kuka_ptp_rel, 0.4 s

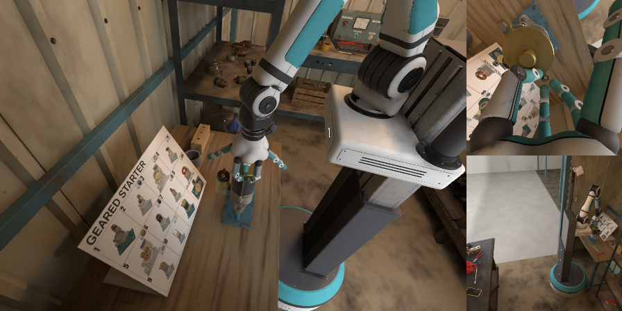R joints -39 21 130 0 28 -61, 366 245 1024, 0 0 -100, -15 99 0, 19, tips 0 -18 146, 113 -37 129, 10 14 146, -10 14 146, -112 -36 130. Torso joints 832. Camera 325 665 1498, 14 -70 -70, -96 -27 8

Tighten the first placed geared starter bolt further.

PTP_REL {A1 0.14, A2 -0.08, A3 0.08, A4 0.70, A5 -0.05, A6 -45.62}
GRIP(19.2)
